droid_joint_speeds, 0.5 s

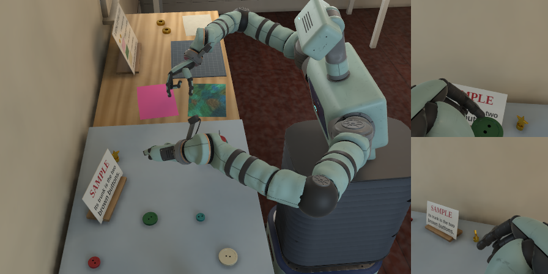R joints 95 71 -57 110 94 -51 97, 594 -63 182, -3 74 -67, 100 4 0, 37, tips 13 5 105, 13 73 106, 5 36 62. L joints 104 83 -79 103 86 -36 103, 668 190 172, 24 -74 -62, -95 -31 -1, 21, tips 13 -16 104, 12 -61 105, 5 -37 53. Torso joints 118. Base. Camera 579 1052 994, -4 -74 -67, -100 7 -1

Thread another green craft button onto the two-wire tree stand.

[0.00, 0.00, 0.00, 0.00, 0.00, 0.00, 0.00, 0.54, 0.000, 0.000, 0.000, 0.000, 0.000, 0.000, 0.000, 0.000, 0.000, 0.12, 0.04, 0.33, -0.03, 1.24, -0.39, -1.02, 0.94, 0.000, 0.000, 0.000, 0.000, 0.000, 0.000, 0.000, 0.000, 0.000, 0.000, 0.000, 0.000, 0.000]
